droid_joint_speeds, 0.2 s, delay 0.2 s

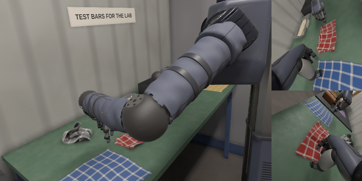R joints 21 52 -54 116 59 -49 -21, 382 -134 54, 1 1 -100, 37 93 1, 28, tips 15 17 125, 15 76 125, 6 43 74, -10 40 66, -21 39 59. L joints 52 50 -69 95 93 -56 -51, 491 171 112, 1 1 -100, -13 99 1, 22, tips 15 -21 124, 15 -72 126, 7 -44 74, -10 -40 66, -21 -39 59. Torso joints 809. Base. Camera 156 809 530, 29 -90 -31, -96 -28 -9

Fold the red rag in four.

[-0.01, -0.09, -0.05, -0.24, 0.16, 0.17, -0.29, 0.71, 0.000, 0.000, 0.000, 0.000, 0.000, 0.000, 0.000, 0.000, 0.000, 0.000, 0.000, 0.000, 0.000, 0.000, 0.000, 0.00, 0.00, 0.00, -0.01, 0.01, 0.00, -0.01, 0.77, 0.000, 0.000, 0.000, 0.000, 0.000, 0.000, 0.000, 0.000, 0.000, 0.000, 0.000, 0.000, 0.000, 0.000, 0.000, 0.000, 0.000, 0.000, 0.00]
